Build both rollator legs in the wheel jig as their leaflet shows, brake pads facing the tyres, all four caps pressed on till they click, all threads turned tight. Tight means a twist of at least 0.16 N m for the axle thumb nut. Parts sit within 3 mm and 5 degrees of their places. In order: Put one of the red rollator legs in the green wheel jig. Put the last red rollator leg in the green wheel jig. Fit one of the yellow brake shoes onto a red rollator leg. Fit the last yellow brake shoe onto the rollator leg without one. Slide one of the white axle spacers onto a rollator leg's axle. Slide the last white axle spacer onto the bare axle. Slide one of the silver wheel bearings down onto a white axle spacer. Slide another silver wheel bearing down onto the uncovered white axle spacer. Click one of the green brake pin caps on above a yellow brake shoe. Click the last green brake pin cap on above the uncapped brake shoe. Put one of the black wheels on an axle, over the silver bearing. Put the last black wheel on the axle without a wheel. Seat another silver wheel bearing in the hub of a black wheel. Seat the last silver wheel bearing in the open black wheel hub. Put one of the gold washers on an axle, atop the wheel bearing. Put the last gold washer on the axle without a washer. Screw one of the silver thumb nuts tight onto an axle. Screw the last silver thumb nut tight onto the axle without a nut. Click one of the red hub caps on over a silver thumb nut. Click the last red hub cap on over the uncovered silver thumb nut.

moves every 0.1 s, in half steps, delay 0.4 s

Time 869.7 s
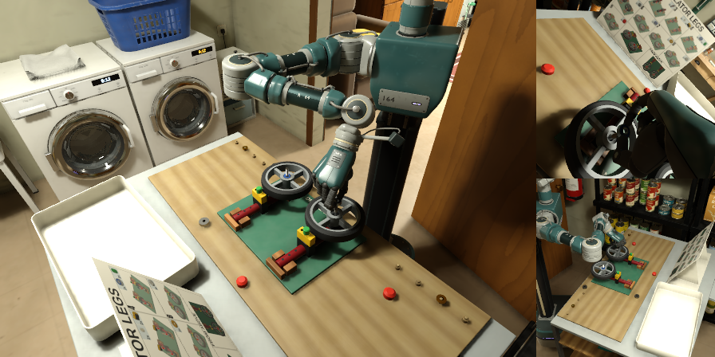C539 R533642402500600501437501422007t519530607i520561609m507545563r490543556l478542551e480586468

R501510502
R502510501
R504510499
R504510501
R502512501
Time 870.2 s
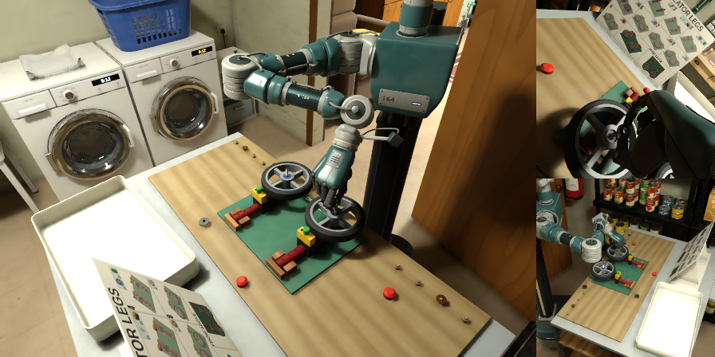C539 R533643403500600500437500422007t519530607i520561609m507545563r490543556l478542551e479587468

R502510501
R501510502
R502510501
R502510501
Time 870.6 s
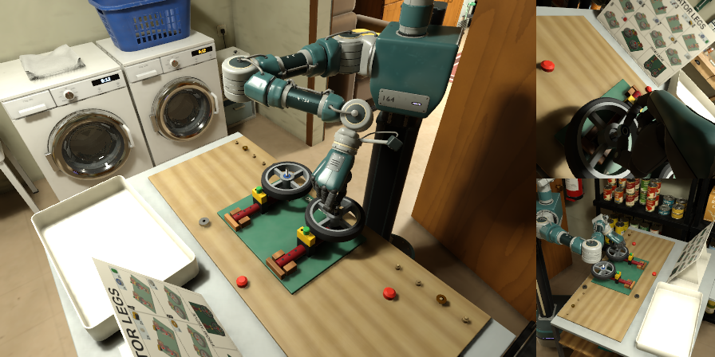C539 R533646403500600500437500422007t518531607i520561609m507545563r490543556l478542551e480588468

R502510499
R502510499
R502510501
R501512502
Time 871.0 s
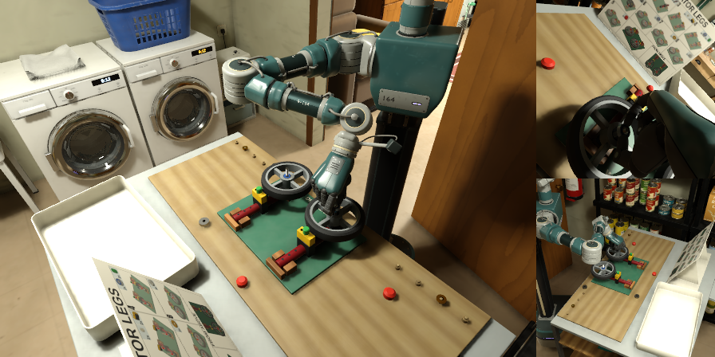C539 R533648403500600500437500422007t518531607i520561609m507545563r490543556l478542551e480590468

R501512502i501486491
R502510501
R502506501
Re502498499
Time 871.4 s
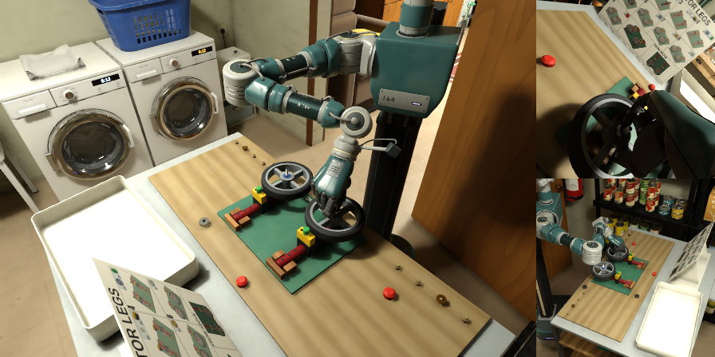C539 R533650403500600500437500422007t518531607i520561609m507545563r490543556l478542551e480591468

hold
R502500501
hold
hold
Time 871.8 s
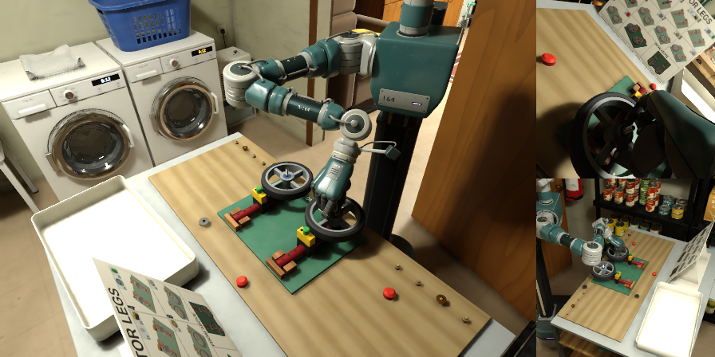C539 R533651403500600500437500422007t518531607i518561608m507545563r490543556l478542551e480592468

R502500501
hold
hold
R501498502t500506497i502491495
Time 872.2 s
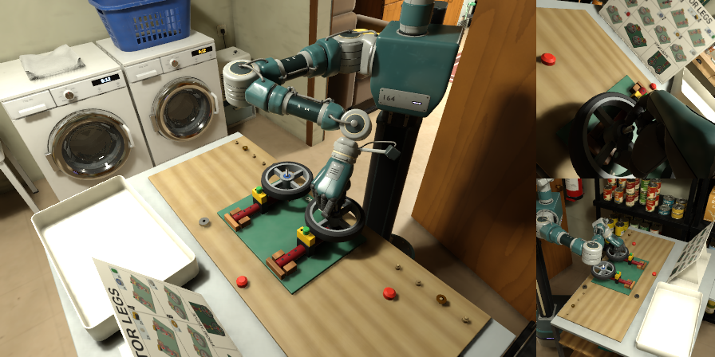C539 R533651403500600500437500422007t518530607i518561608m507545563r490543556l478542551e480591468

R502496501t500502499i501498499
R502494501t500499500i500501500
R504492501t500498500
R506490500t499497501i499502500
R508490500t499497500i499503500
R506492498i499505500m500499505r500498503l501498503
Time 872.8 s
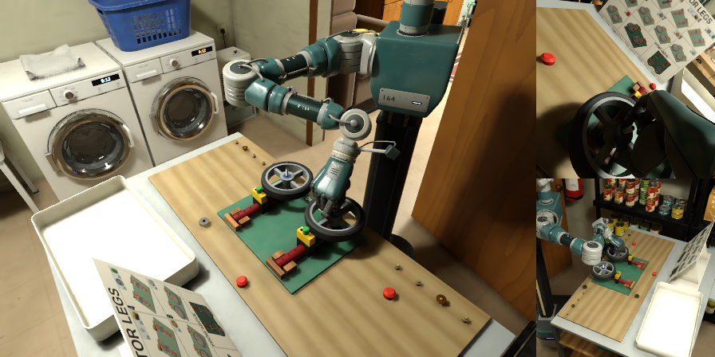C539 R533651403500600500437500422007t519530607i518561608m507545563r490543556l478542551e480591468

Rm500498507r500499503l500499503
Rm500498508r500498506l500499504
Rm500500506r500499503l500499502
Rm500501504r500497504l501498504
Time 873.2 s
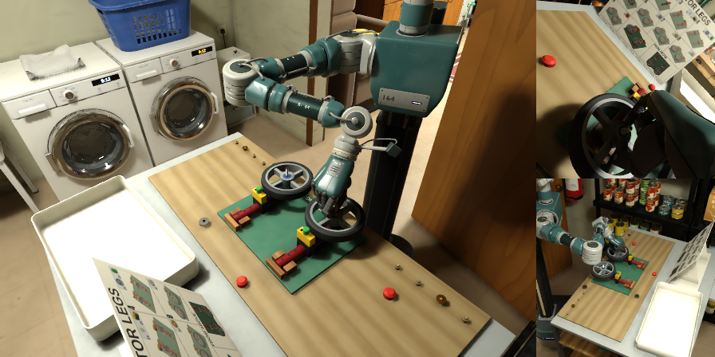C539 R533649403500600500437500422011t518528607i518563608m507545563r490543556l478542551e480591467

Rm500501503r500498504
Rl501499503
R504500501
Rr500501501l500500502
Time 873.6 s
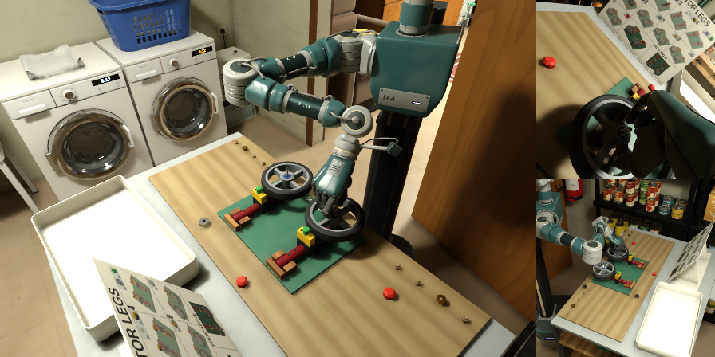C539 R534649403500600500437500422013t518527607i517567608m507542571r490541561l478540555e480590467

Rr500501501
hold
hold
Rt500505500i501494500
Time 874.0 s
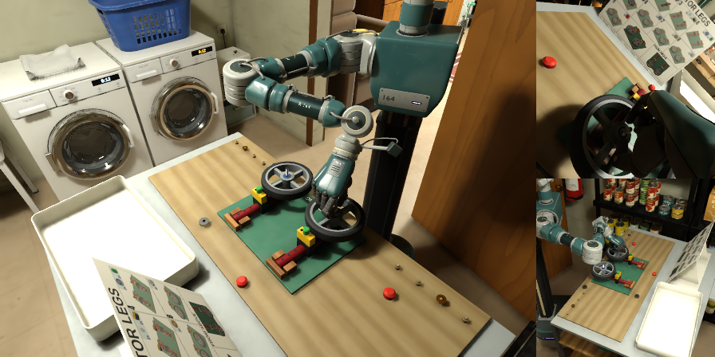C539 R534649403500600500437500422014t518527607i517567608m507543574r490539565l479539558e480590467

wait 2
R502502501
R502504501t500501500
R502508501t500497499i500499499
R502510501t500501498i500496498m500500499r500500499l500501499
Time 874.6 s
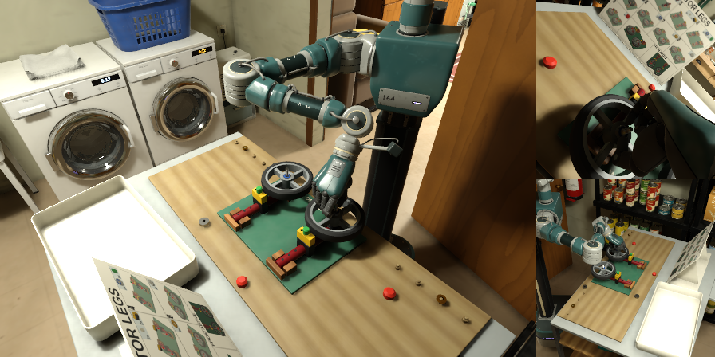C539 R534649403500600500437500422008t518530607i518563608m507543574r490540566l479539560e480590467

R504512501t500501500i499500500m499500500r500500501l501500500
R504512501t500499501i500500501
Rt500501501i500502501m500500501r500500501
hold
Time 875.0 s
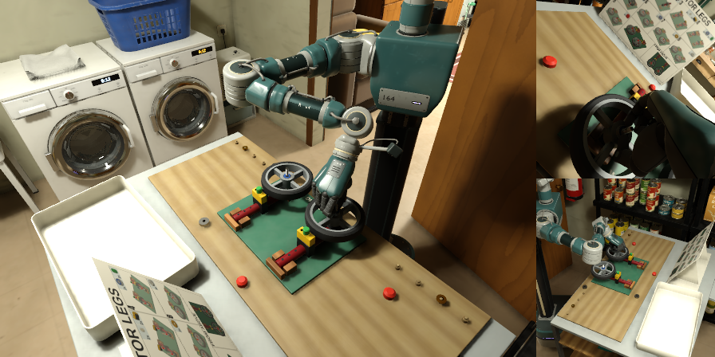C539 R534650403500600500437500422006t518532607i518561608m507543574r490540566l479539560e480591467

hold
R502500499t500498501i499504501
R502498499t499491501i498511501
Rt499486501i497517500
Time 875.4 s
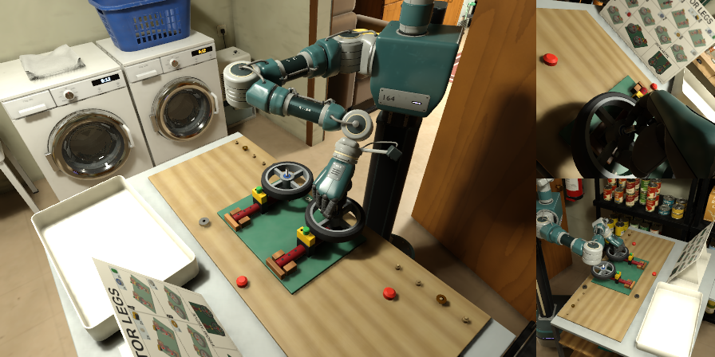C539 R534652403500600500437500422005t518532606i518560607m506543574r490540566l479539560e480592467

R502494501t499488499i498517500
R502484501t499488499i498512499
R504472501t500497500i500501500
R512460492t500501500i501495500
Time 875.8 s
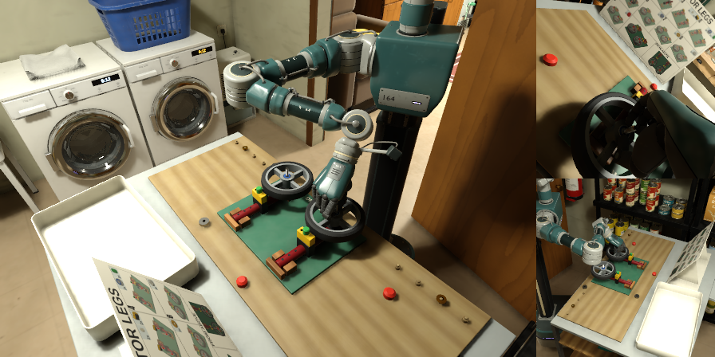C539 R534651402500600500437500422012t517528607i517566608m506543574r490540566l479539560e480592467

R524454481500496500500
R544464456500492500500i500496500
R562482439501490502500i500498500
R573494427501488502500t500501500e553494423
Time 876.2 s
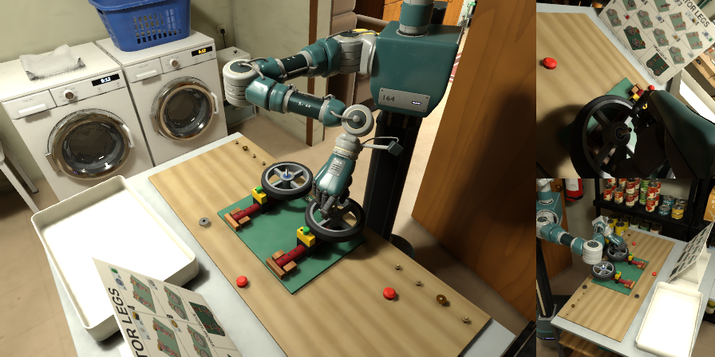C539 R534648402500600500437500422029t517517607i516579607m506543574r490540566l479539560e480591467

R575500427500484500500e553494431
R573504427500482500500e555500437
R572508430498482501500e555506443
R573512429498482499500
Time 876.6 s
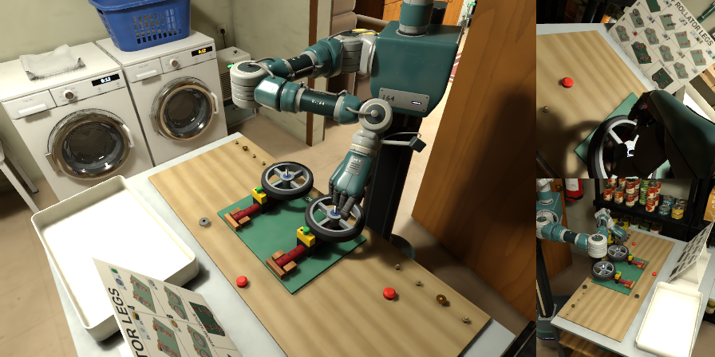C539 R544641392500600500442500418024t517520606i516574607m506543574r490540566l479539560e486588457

R573516427498482499500
R571520428498482501500
R570528430498482501500e565518457
R568536433498484501500e568522460
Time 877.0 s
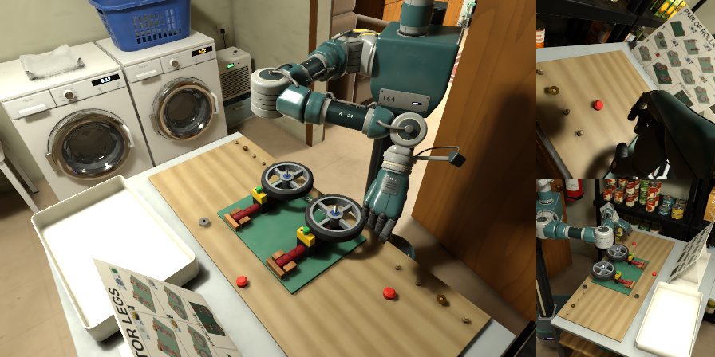C539 R559643377499600501453500412023t517520606i516573607m506543574r490540566l479539560e498587443

R562544439498486499500
R549554453499488498500e550556479
R532556468498492501500e539572491
R516552483498496501500e523572502
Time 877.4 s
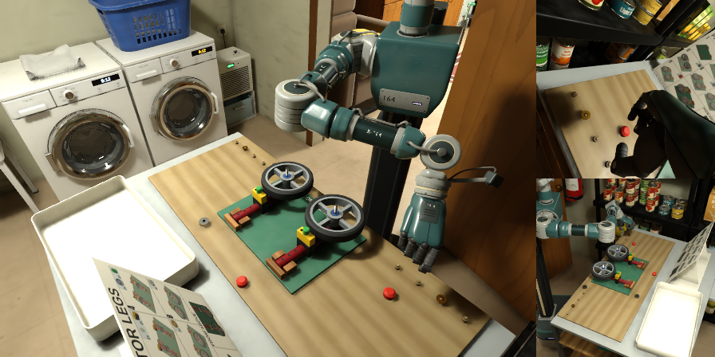C539 R574648361499600501465501406023t517520606i516573607m506543574r490540566l479539560e512591432

R505540495
R500522500
hold
hold
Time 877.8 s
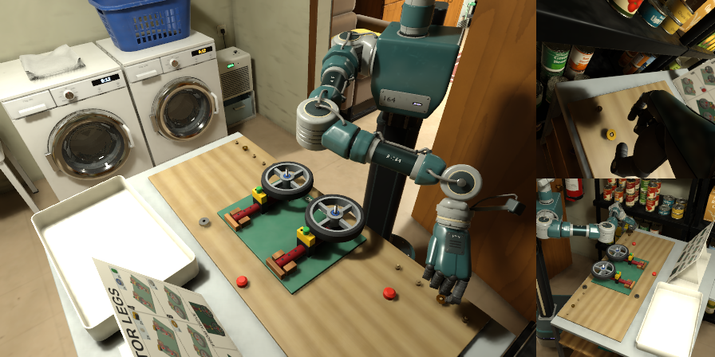C539 R584659352500600501472501404023t517520606i516573607m506543574r490540566l479539560e524601427

hold
hold
hold
R501500502
hold
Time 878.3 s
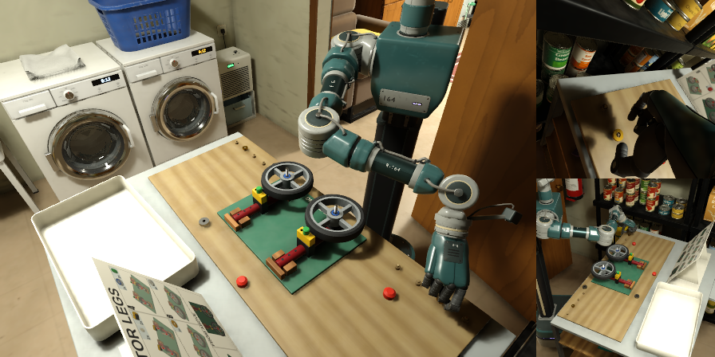C539 R584663351500600500472500404023t517520606i516573607m506543574r490540566l479539560e525607428

hold
R499510502t500501500i500497500
R499520502t500503500i500495500
R499524502
R501522502t501504500i501495500
R501516502t501503500i501495500
R501508502t501503500
Rt500503500i500495500
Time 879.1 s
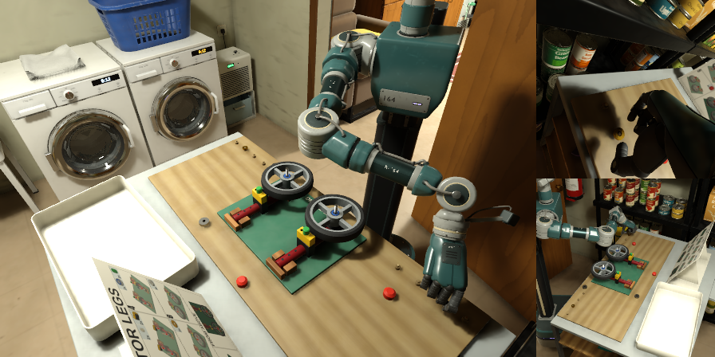C539 R583665352500600500472500404021t516521606i517571607m506543574r490540566l479539560e525608428

Rt500503500i500495500
R502500501t500503500
Rt500503500i500495500
Rt500504500i500495500
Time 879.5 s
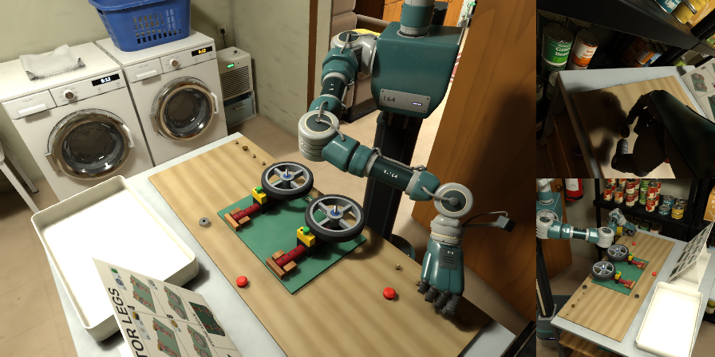C539 R583668352500600500472500404014t517526606i518565607m506543574r490540566l479539560e525610428

Rt500504500i500501500
Rt500500499i500499499
Rt501503498i501496498m500500499r500500498l500500499
Rt501504498i501493497m500500497r500500497l500500497
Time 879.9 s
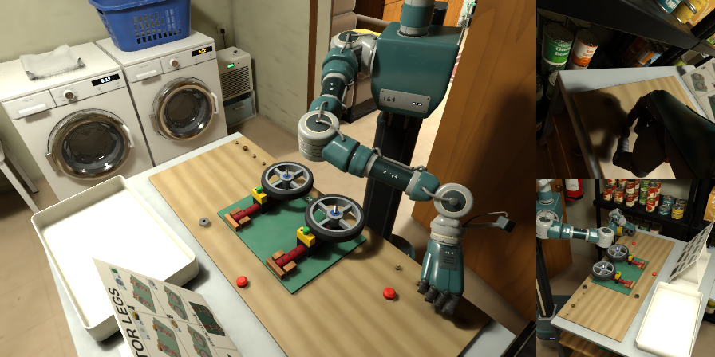C539 R583669352500600500472500404008t517529606i518561608m506543574r490540566l479539560e525610428

Rt501506498i502492497
R501498502m500500497r500500497l501500497
R501486502m500500497r500500497l501501497
R501470502i501492496m500500497
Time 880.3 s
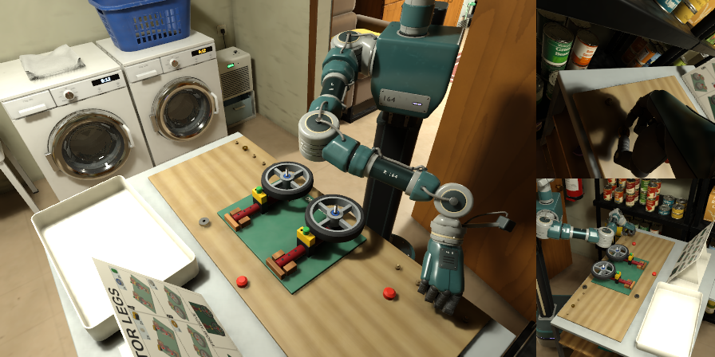C539 R583669352500600500472500404006t517531606i518560608m506543574r490540566l479539560e525610428

R498448507m500500497r500500497l500500498
R489434513m500500497r500500497l500500498e476464503
R475428528e458460512
R460430543m500500497r500501497l500501498e442464523
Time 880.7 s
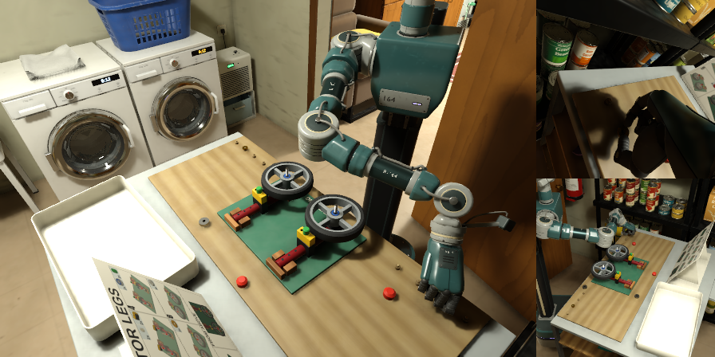C539 R583668352500600500472500404005t517531607i519560609m507543570r490540562l479539556e525609428

R447438556500500500500e429470535
R439448565e427474542
R436458568m500501498r499501499l500501499e423478551
R433468571
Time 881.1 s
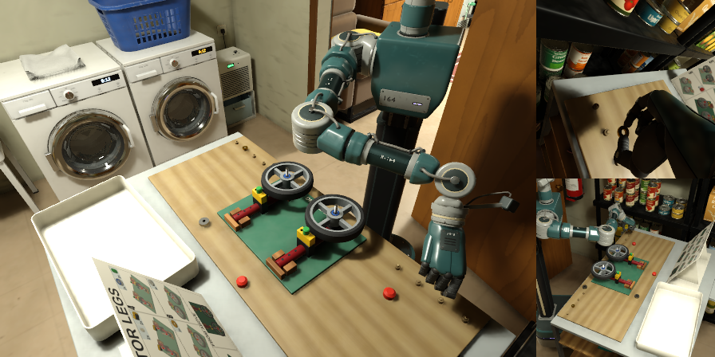C539 R580655355500600500472500404005t517531607i519560609m507543567r491540559l479540553e520603429

R433474571
R431480573t501506496m500501499r500502499l500501499
R431486573
R431490573e436492583
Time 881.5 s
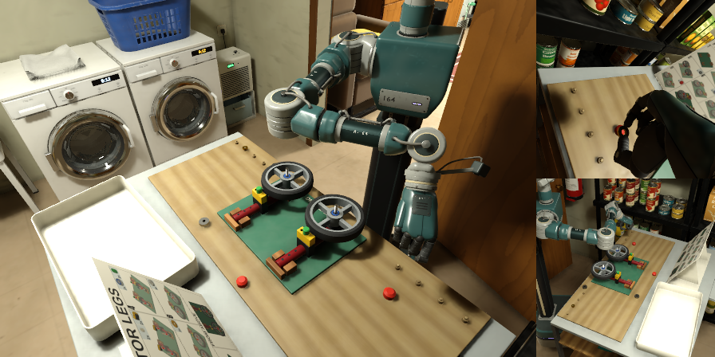C539 R568644367500600499472499404006t517531607i519560609m507544564r490541557l479541552e505597438

R431496573e444494587
R435500570e447498592
R443504562e456500587
R452508551e467500576
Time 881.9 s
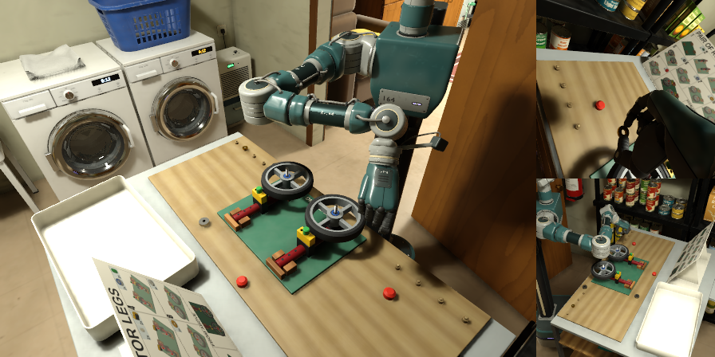C539 R553639382500600499472499404006t517531607i519560609m507545563r490543556l478542551e490596453

R469514536
R485520519
R496514507
hold
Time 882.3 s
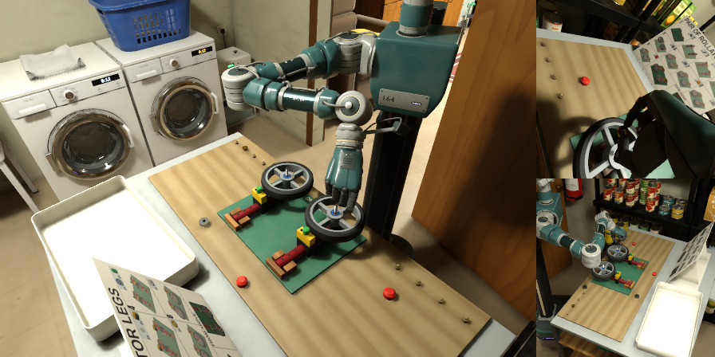C539 R540639396500600499472499404006t518531607i519560609m507545563r490543556l478542551e478595471

hold
hold
hold
hold
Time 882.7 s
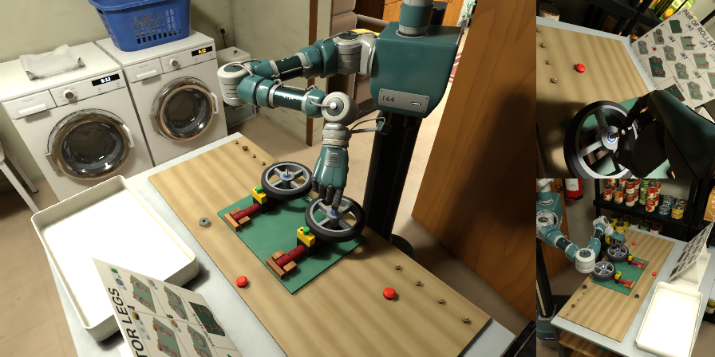C539 R533642402500600500472500404006t518531607i519560609m507545563r490543556l478542551e476596479

R504498499
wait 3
R504500501
R504502501
R504506501
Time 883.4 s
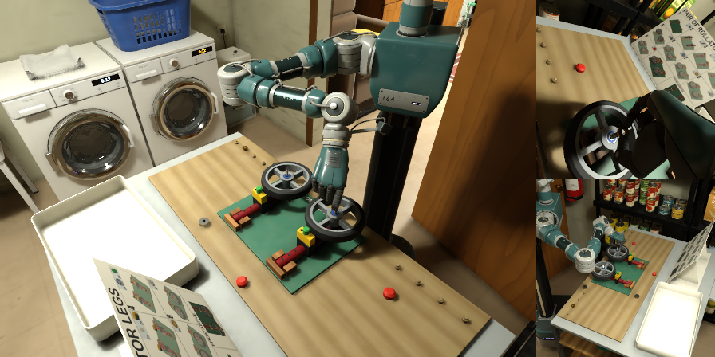C539 R533642402500600500472500404006t518531607i519560609m507545563r490543556l478542551e476596479

R502508501
R502508501
R502508499
R502510499
R502510501
R502510501
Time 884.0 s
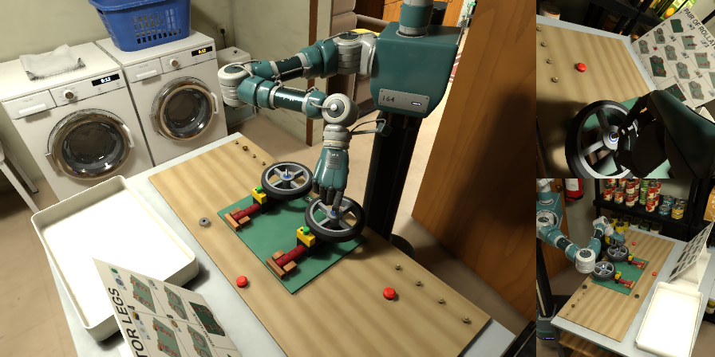C539 R534643402500600500472500404006t518531607i519560609m507545563r490543556l478542551e476597479

R504510499
R504510499
R502510501
R502510501
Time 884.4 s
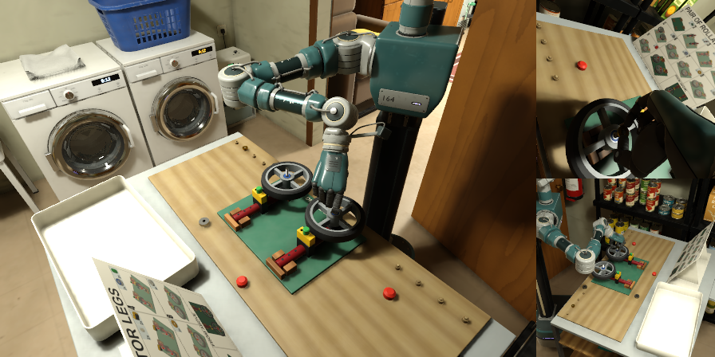C539 R533645402500600500472500404006t518531607i519560609m507545563r490543556l478542551e476598479

R502510499
R502510499
R502510501
R502510501
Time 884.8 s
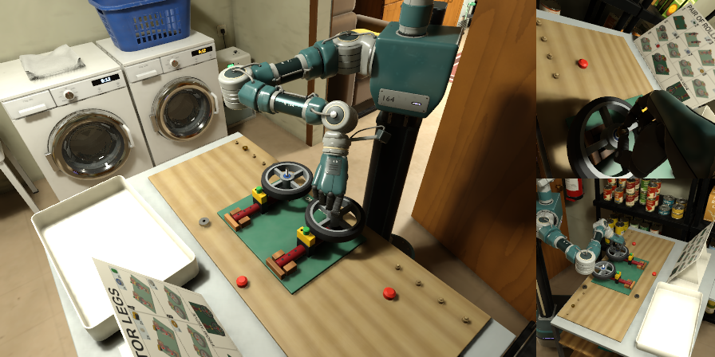C539 R533647402500600500472500404006t518531607i519560609m507545563r490543556l478542551e476599479

R502510501
R502498499
hold
hold
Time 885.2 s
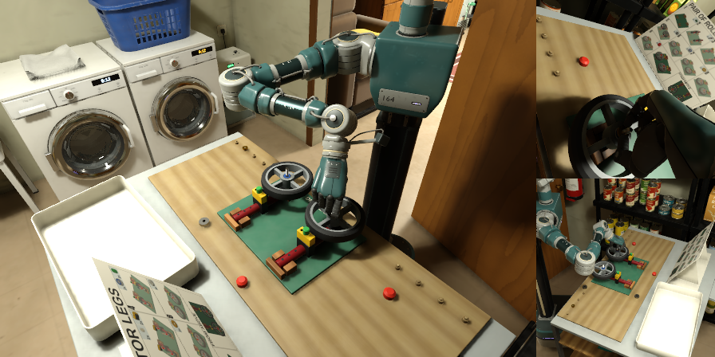C539 R533650402500600500472500404006t518531607i519560609m507545563r490543556l478542551e476600479

hold
hold
hold
R504500501
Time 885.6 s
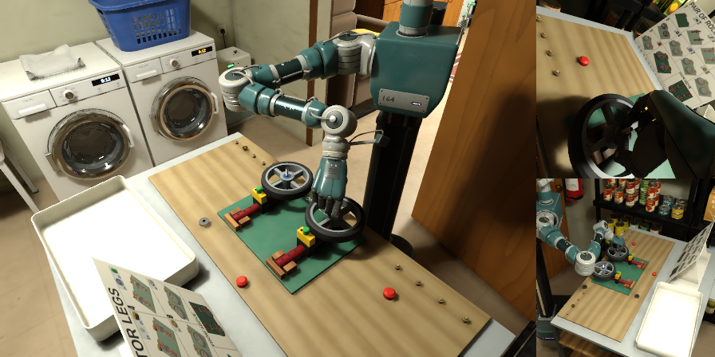C539 R533650402500600500472500404006t518531607i519560609m507545563r490543556l478542551e476601479

R505502503
R503504503
hold
R500502500
R501502498
R501502498
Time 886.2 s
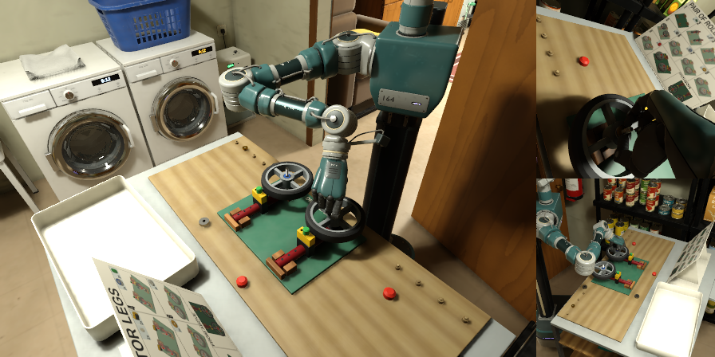C539 R534650402500600500472500404006t518532607i519560609m507545563r490543556l478542551e476601479

R504502499
R504504499
R506502498
R504502501
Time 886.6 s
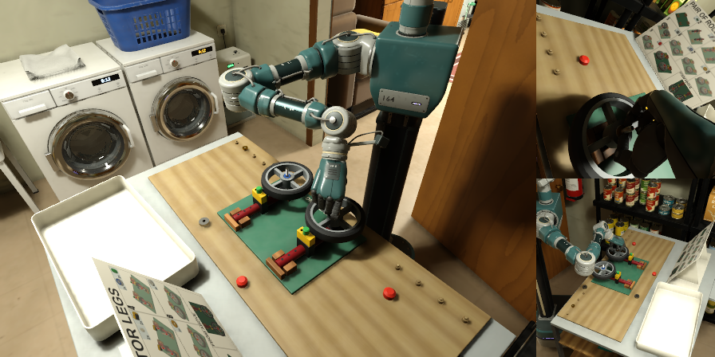C539 R533651402500600500472500404006t518532607i519560609m507545563r490543556l478542551e476601479

R505502503
hold
R502502501
hold
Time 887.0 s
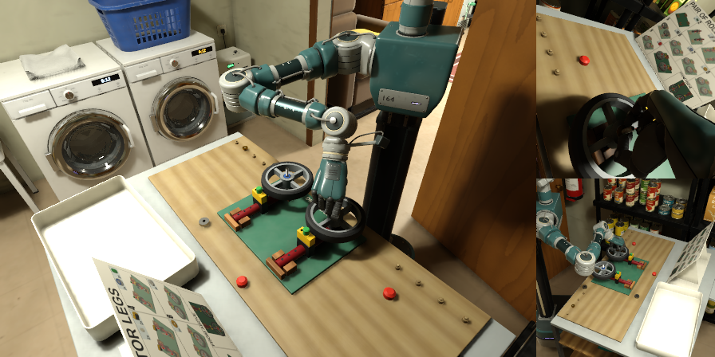C539 R534651402500600500472500404006t518532607i519560608m507545563r490543556l478542551e476601479

hold
R502500501t501504498i501494497
R502498501t500502499i500497499
Rt500499500i500501500
R502494501
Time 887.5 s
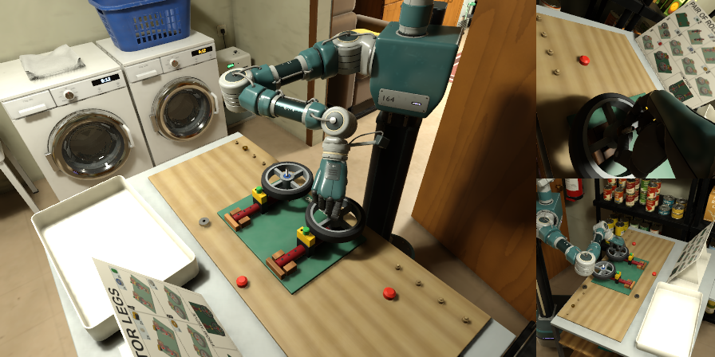C539 R534651402500600500472500404006t518532607i519560608m507545563r490543556l478542551e476601479

R502482501t500497500i500502500
R501470502t499495500i499506500m500499503r500499502l500499501
R491460513t499491501i499511499m500499506r500497503l501497503
R475456528t498491500i498511499r500498506l500499504
R453464547500502500500m500500506r500499504l500499503
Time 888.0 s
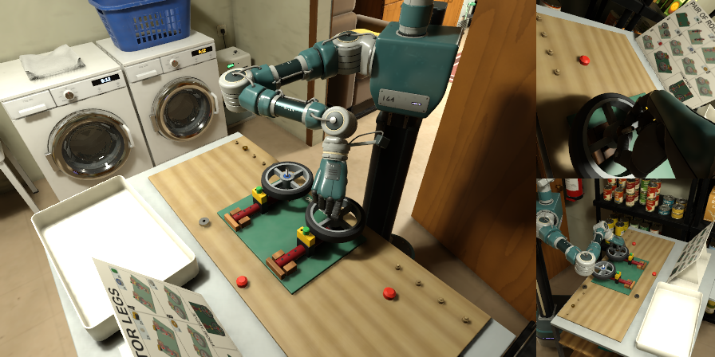C539 R533650402500600500472500404007t518531607i519561608m507545563r490543556l478542551e476601479

R434478562500506500500t499498499m500500506r500500503l500499506
R429488572500506500500m500499505r500500502
R430494576502506499500r500500502
R430496576502506499500r500500502
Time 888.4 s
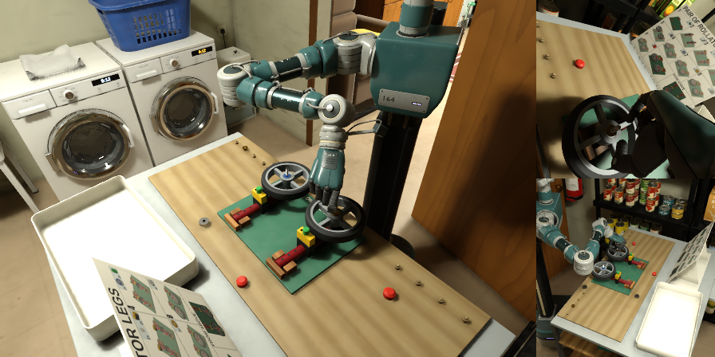C539 R531643404500600500472500404020t517523607i518570608m507544568r490540559l478540553e474597483

R433498577500506500500r500500502
R436500581500506500500r500500502
R441502585501508502500r500500502
R444506587501508502500
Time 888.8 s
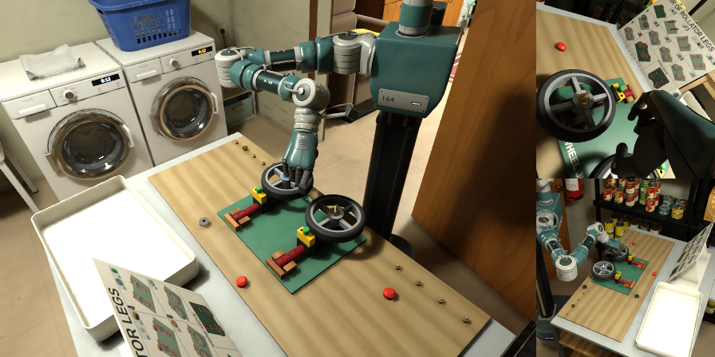C539 R517640417500600500469500405023t516520606i517573608m507544573r490540562l478539558e471594508

R446506588500508500500
R451508591502508499500e570478615
R456510594502508499500e579482611
R458512595500508500500
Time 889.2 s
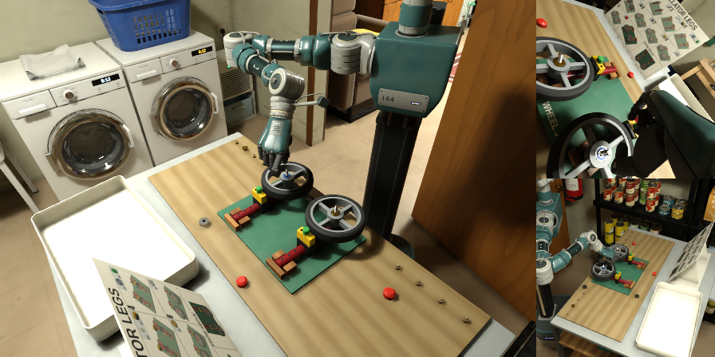C539 R503640434500600500464500407023t516521606i517574608m507543574r490540565l478539559e477590535

R460512594500508500500
R465516595500508500500
R467520597500508500500
R469524596500506500500e590476553
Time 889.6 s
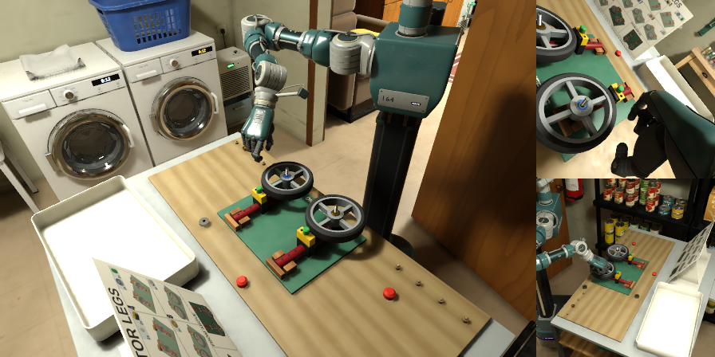C539 R490642455500600501458501409023t516521606i517574608m507543574r490540566l478539559e491586560

R471528596502506499500e580480542
R472534593502506499500e569482530
R476540586501506502500e555486520
R482548569501504502500e534494511
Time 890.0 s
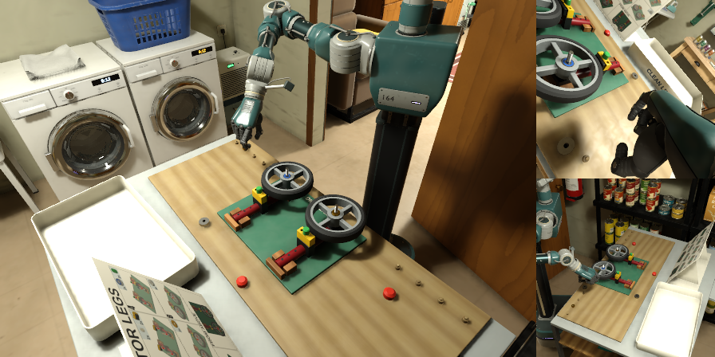C539 R482645476500600500453500412023t516521606i517574608m507543574r490540566l478539559e511580576

R487550549e517504508
R493546525
R498536509
R502522499
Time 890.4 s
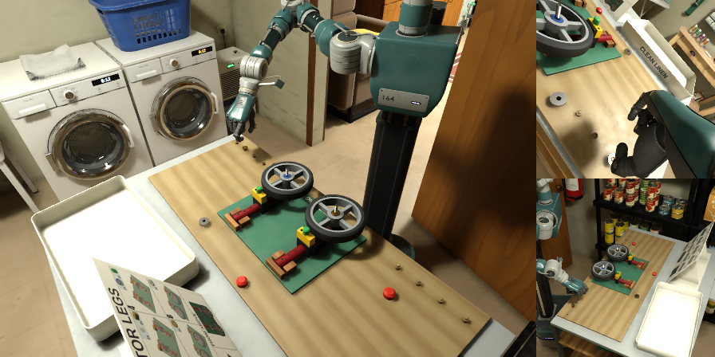C539 R476651494500600500450501413023t516521606i517574608m507543574r490540566l478539559e526576584

hold
hold
R501498498
hold
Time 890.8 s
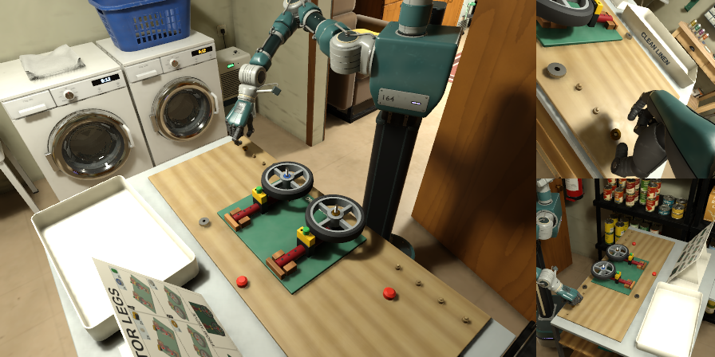C539 R473662503500600500449500414023t516521606i517574608m507543574r490540566l478539559e528577584

R501502498t500503500i500497500
R501512496t501505500i501495500
R498520494500502500500
R498524494i501495500
R499522496t500502500i500495500
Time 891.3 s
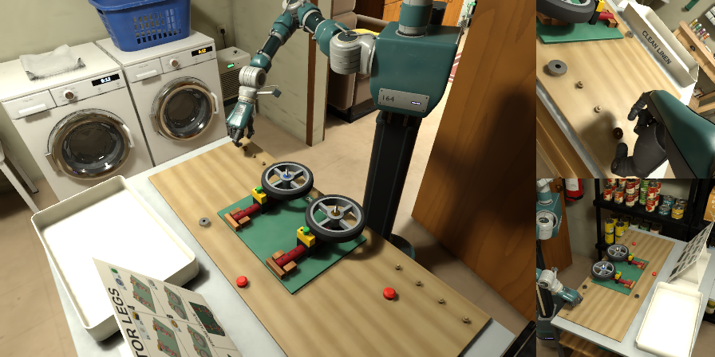C539 R473662503500600500449500414023t516521606i517574608m507543574r490540566l478539559e527577584

R499516496i500495500
R501508498t500502500i500495500
Rt501503500i501495500
Rt501504500i501495500
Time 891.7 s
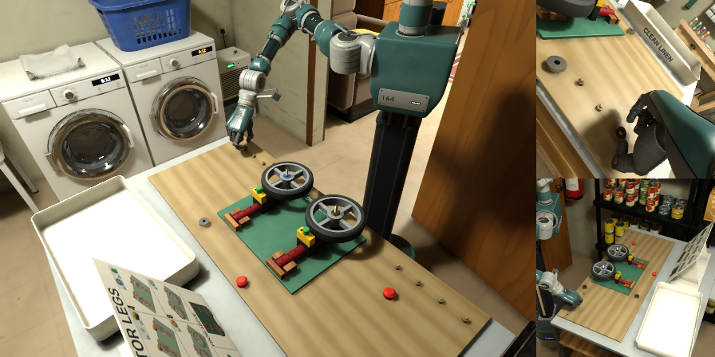C539 R473665503500600500448500414016t517525606i517569608m507543574r490540566l478539559e525578583

R501500498t500504500i500495500
Rt500504500i500495500
Rt500501500i500499500
R501502498501500498500t500502498i500497498
